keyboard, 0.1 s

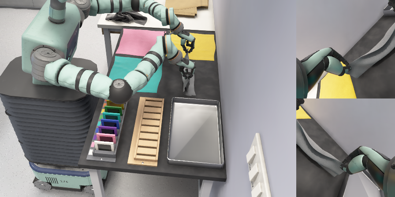R 167 882 1043, 3 100 0, 99 -3 -10, 0, tips 13 36 102, 14 48 104, 6 38 53. L 188 881 1238, 4 100 0, -99 4 10, 0, tips 14 -36 103, 14 -48 104, 5 -38 53. Base. Camera 973, 0 70 72, 100 0 0

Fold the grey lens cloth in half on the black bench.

R> a6 f5 w1 L> a6 f5
